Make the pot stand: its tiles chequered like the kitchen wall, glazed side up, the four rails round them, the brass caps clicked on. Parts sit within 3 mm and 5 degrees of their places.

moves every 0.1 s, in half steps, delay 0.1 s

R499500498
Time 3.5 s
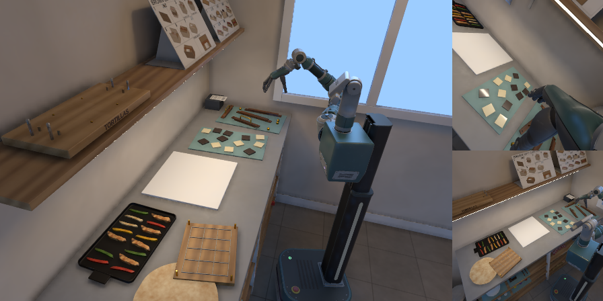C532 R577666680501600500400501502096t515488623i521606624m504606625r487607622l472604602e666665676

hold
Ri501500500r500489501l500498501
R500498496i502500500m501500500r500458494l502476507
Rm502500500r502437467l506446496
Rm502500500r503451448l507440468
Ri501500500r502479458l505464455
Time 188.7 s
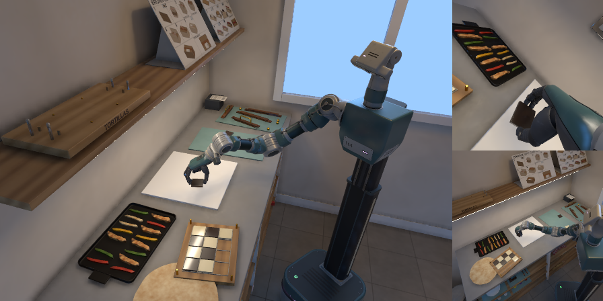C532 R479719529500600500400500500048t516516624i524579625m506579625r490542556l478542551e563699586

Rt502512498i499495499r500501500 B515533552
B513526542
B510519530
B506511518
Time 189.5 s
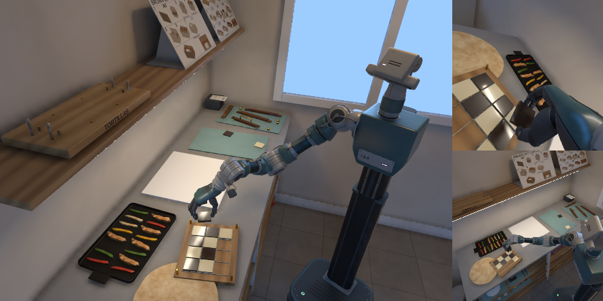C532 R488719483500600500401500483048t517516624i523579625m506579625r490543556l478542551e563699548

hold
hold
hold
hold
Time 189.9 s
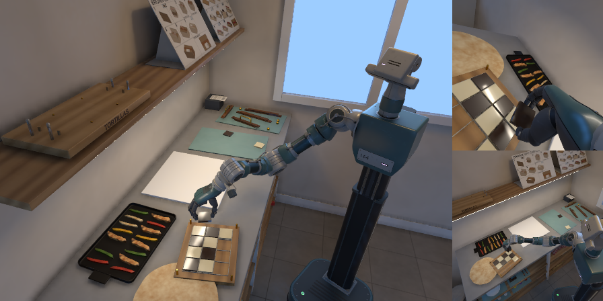C532 R488719483500600500401500483048t516516625i523579625m506579625r490543556l478542551e563699548

R509504497
R519510489
R529518481497504503500
R535524479496510506500
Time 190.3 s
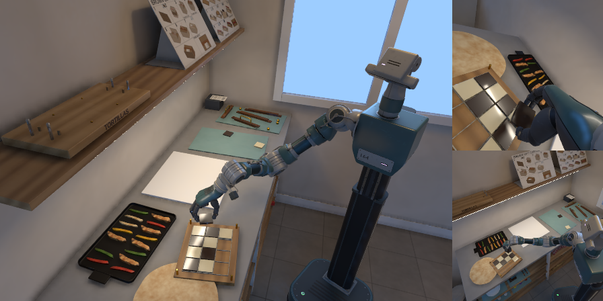C532 R490720482500600500401500483048t516516625i523579625m506579625r490543556l478542551e563700547

R542530474493516511500
R545532471492522514500
R545530471490522514500
R542526474492520514500
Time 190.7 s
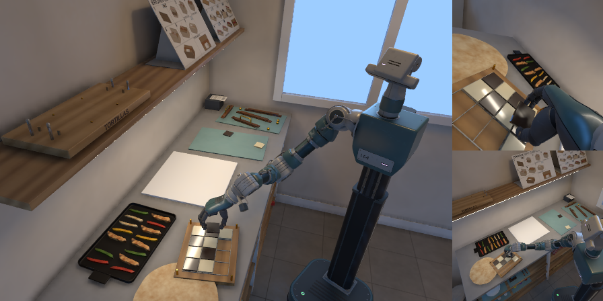C532 R498727475491599495400491497048t516516625i523579625m506579625r490543556l478542551e570706545

R535524479493516511500
R531522480495514510500
R526518484498510507500
R524514485500506504500
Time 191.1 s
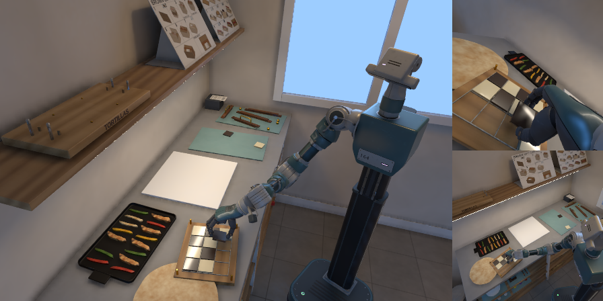C532 R505732471482598492402483509048t516516625i523579625m506579625r490543556l478542551e578712543

R517512489499504503500
R514510493
R509504497
R507502497
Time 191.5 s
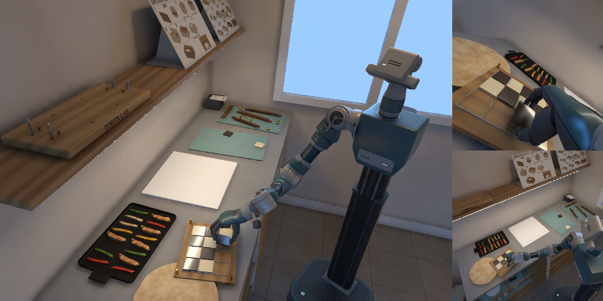C532 R508735469480598492402481511048t516516625i523579625m506579625r490543556l478542551e581713541

Rt499513498i500495500
R504500499
hold
hold
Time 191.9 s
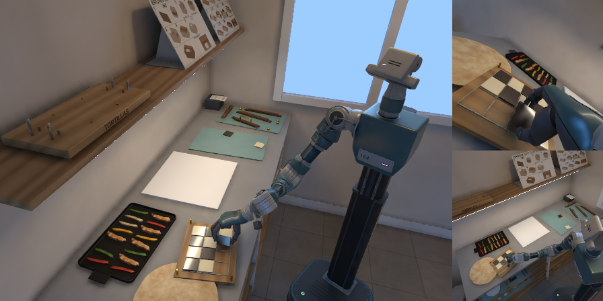C532 R508735468480598492402481511048t515516625i523579625m506579625r490543556l478542551e581714541

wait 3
R504508500
R506518500503500501500
R506518500
R504510499
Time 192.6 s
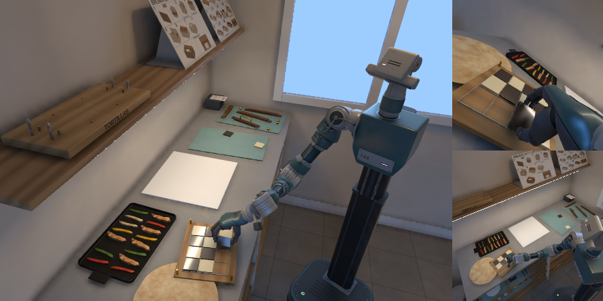C532 R509737468480598493402481511048t515516625i523579625m506579625r490543556l478542551e582714541

R505504502
R508500505
R511498507t501512498
R511498507
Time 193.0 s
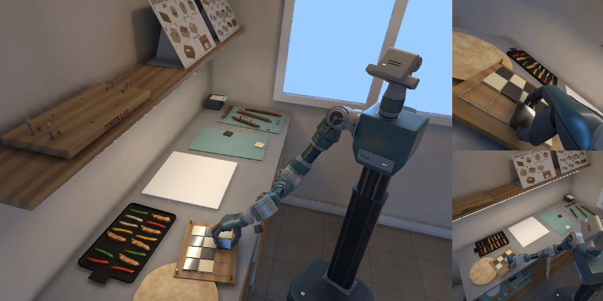C532 R509739469480598493402481511048t515516625i523579625m506579625r490543556l478542551e583715541

hold
hold
hold
Rt500505499i500497500m500495499
Rt500499500i500499500m500499500
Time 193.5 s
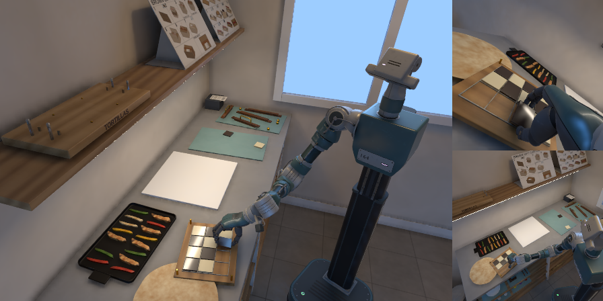C532 R510739469480598493403481511048t516518624i524580625m506580625r490543556l478542551e583715542

Ri500501500m500501500
Rt500498500i500501500m500501500
Rt500498500i500502500m500502500
Rt500497500i500502500m500502500
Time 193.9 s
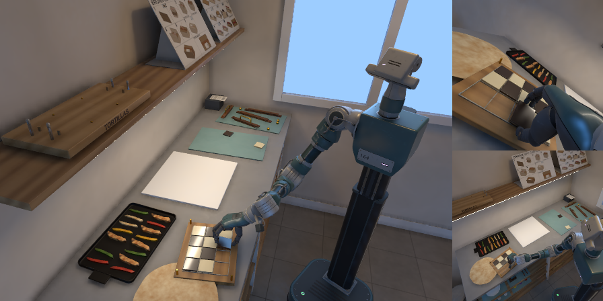C532 R510739469480598493402481511051t516516624i524582626m507582626r490543556l478542551e583715542

Rt500493500i500505500m500505500r500499502l500499501
Ri500502500m500503500r500498506l501498505
Rt499495500m500501500l500499504
Rl500499502
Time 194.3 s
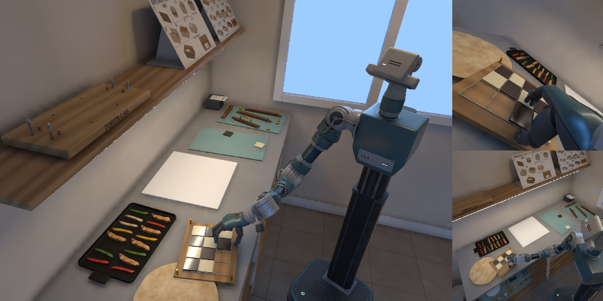C532 R510739469480598493402481511061t516510624i524586626m507586626r490541559l478540553e583715542

Rr500500502l500500502
Rr500500502
Rr500500502
Rr500500502l500500502
Rr500500502
R499494503
R495488508l501500501e488494507
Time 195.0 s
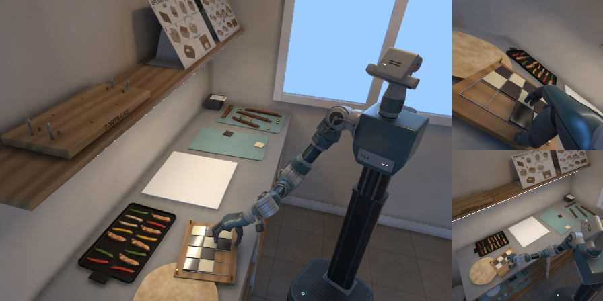C532 R510739469480598493402481511063t515508624i524585626m507586626r490540565l478540558e583715542

R489480517501498497500e481490511
R481470524502496495500e476486515
R473460531503492490500l500499501
R465450539507488485500
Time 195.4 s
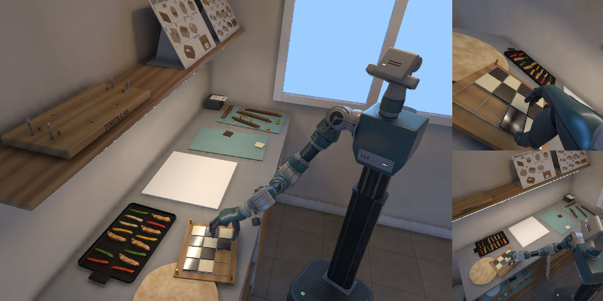C532 R507734473483598494402484509063t515508624i524585626m507586626r490541566l479540559e580713544

R460446541508484482500
R461448540508484482500
R468454535507488485500
R474460529505492490500
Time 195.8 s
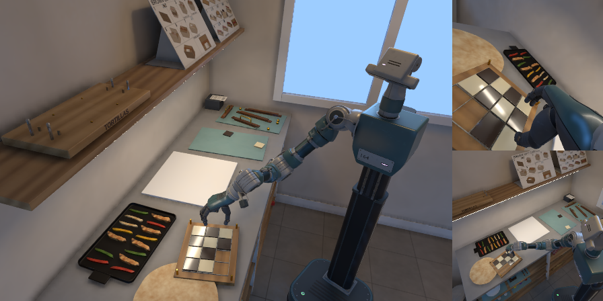C532 R500725481495600498400495498063t515508624i524585626m507586626r490540566l478539560e571707547

R484472521502496495500
R492482512
R496490508
hold
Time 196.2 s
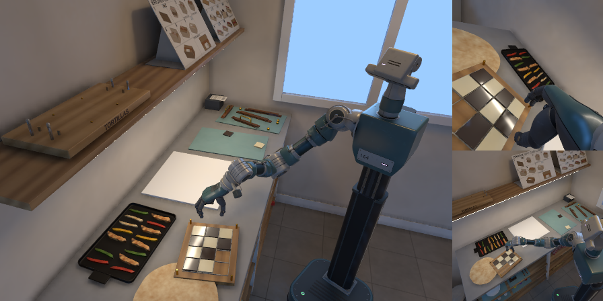C532 R495719485500600500400500495063t515508624i524585626m507586626r490540566l478539560e566703548

hold
hold
B498500497
B492499489
B484498476
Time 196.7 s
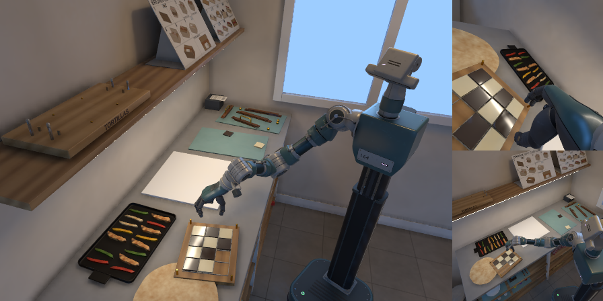C532 R495719487500600500400500495063t515508624i524585626m507586626r490540566l478539560e566702549

B475498463
B467498451
B461498442
B456498434
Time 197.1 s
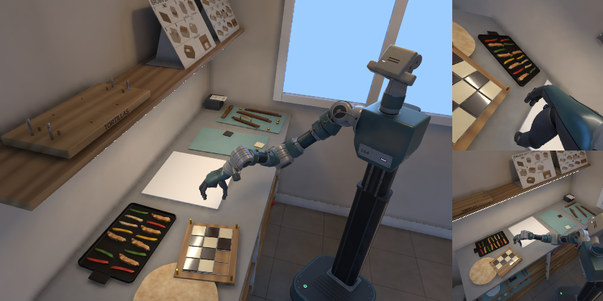C532 R497718511500600500400500505063t515508624i524585626m507586626r490540566l478539560e575703567

B452499428
B450499424
B449499422
B449499422
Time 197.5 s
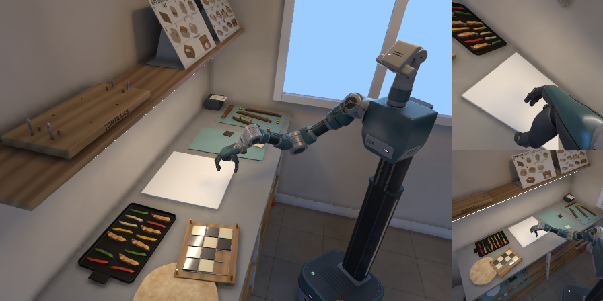C532 R513718568500600500404500529063t515508624i524585626m507586626r490540566l478539560e598703599

B450499425
B453498430
B458498437
B464498445
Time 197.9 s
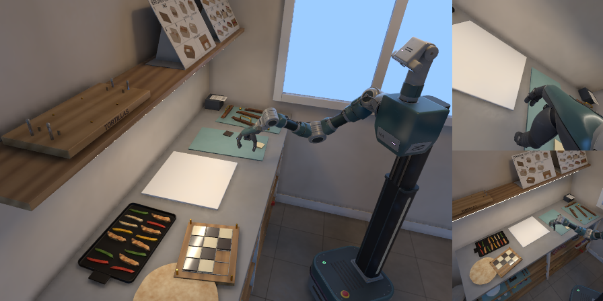C532 R540718616500600500413500549063t515508624i524585626m507586626r490540566l478539560e630703628

B471499456
B478499467
B487499479
hold
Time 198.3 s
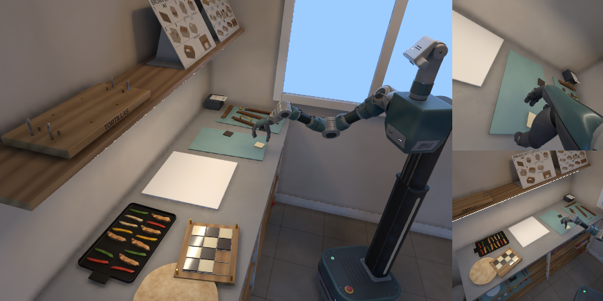C532 R559718639500600500419500559063t515508624i524585626m507586626r490540566l478539560e652702642

hold
hold
hold
R506496500
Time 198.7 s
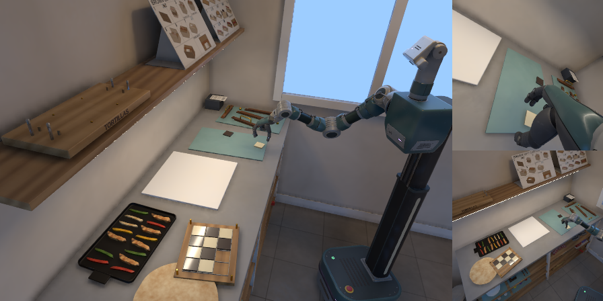C532 R559719640500600500420500560063t515508624i524585626m507586626r490540566l478539560e654702643

hold
hold
hold
hold
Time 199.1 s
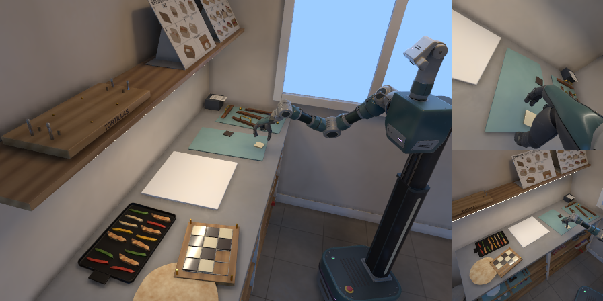C532 R560718640500600500420500560063t515508624i524585626m507586626r490540566l478539560e654703643

hold
R503506507
R504516518
R505528530500496500500
R503538542500492500500
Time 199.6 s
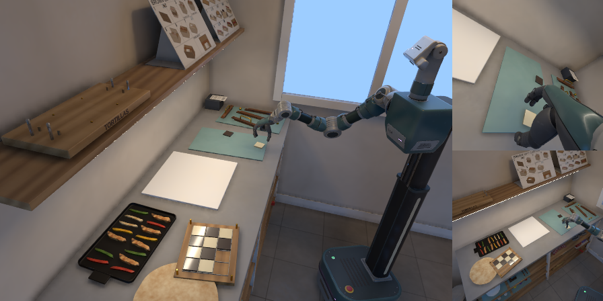C532 R560721643500600500420500559063t515508624i524585626m507586626r490540566l478539560e656703644

R504544550500490500500
R505548554500488500500
R504544550501488502500
R503538544501488502500
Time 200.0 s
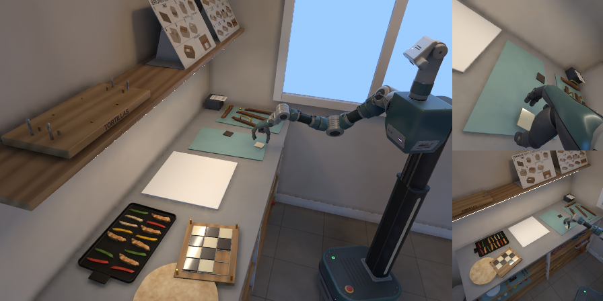C532 R560731654501600499415501553063t515508624i524585626m507586626r490540566l478539560e661703648

R504530533501492502500
R503522525503496501500
R504516516502498499500
R502512512500498500500
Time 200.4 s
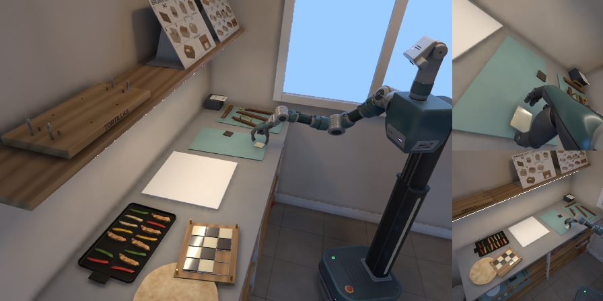C532 R560737661500600500412500548063t515508624i524585626m507586626r490540566l478539560e664703651

R503508507
R503502503
R503500501
hold
